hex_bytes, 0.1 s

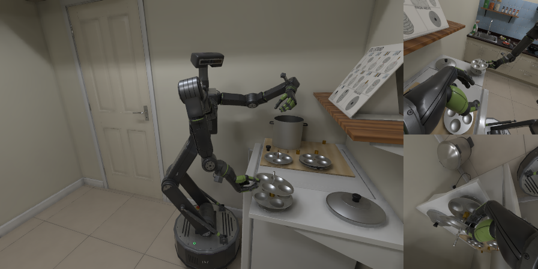R 213 484 733, 100 -3 2, 3 100 3, 0, tips 14 40 124, 23 52 125, 6 52 124, -11 43 56, -22 42 51. L 441 270 1163, -71 68 -18, -24 1 97, 38, tips 15 -20 124, 23 -73 125, 6 -73 125, -10 -40 66, -21 -39 59. Base. Camera 1450, -1 34 94, 100 4 0

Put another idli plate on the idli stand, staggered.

80586F7F7800800800FFF800800800800800800800800800800800800800800800800800800800800800987800800800800800800800800800800800800800800800800800800
